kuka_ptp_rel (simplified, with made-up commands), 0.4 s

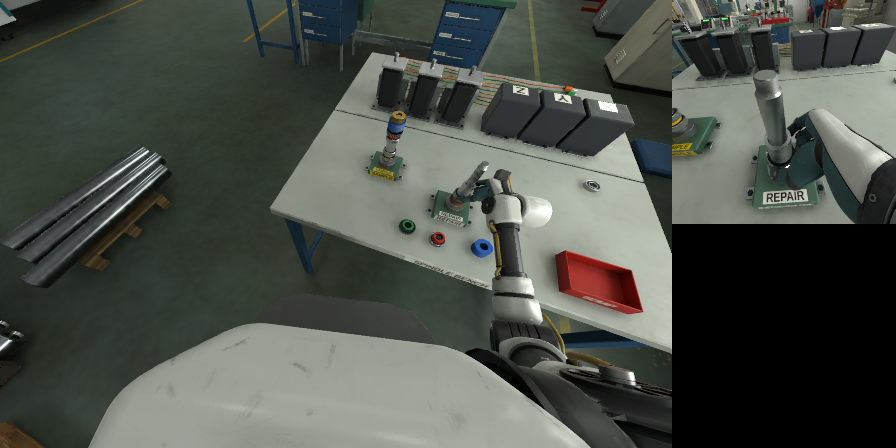R joints 13 27 88 34 -49 46, 571 -367 103, 36 53 -77, 82 -57 -1, 28, tips 13 17 124, 16 75 125, 6 44 65, -10 41 58, -21 41 52. Torso joints 462. Base. Camera 59 2 698, 50 6 -86, 11 -99 0

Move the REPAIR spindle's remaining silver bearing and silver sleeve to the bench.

PTP_REL {A1 0.93, A2 3.50, A3 6.87, A4 0.46, A5 -6.52, A6 5.06}
GRIP(13.0)
SET_thumb({thumb_x 1.0, thumb_y 0.2, thumb_z 0.0})
SET_middle({middle_x 0.0, middle_y 1.0, middle_z -1.4})
SET_ring({ring_x 0.0, ring_y 0.7, ring_z -1.6})
SET_little({little_x -0.5, little_y 1.3, little_z -1.1})
